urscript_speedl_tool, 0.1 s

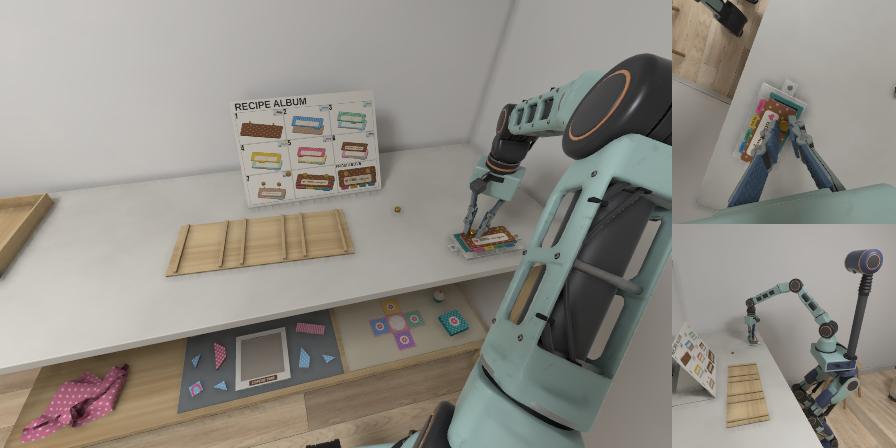R 356 531 565, 0 100 0, -81 0 58, 17. Base. Camera 580, 0 68 74, 100 0 0

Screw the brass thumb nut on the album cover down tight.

speedl(in_tool([-0.002, 0.003, -0.001, -0.03, 0.02, 2.15]), a=5)
rq_move(238)
set_base([0.000, 0.000, 0.00])
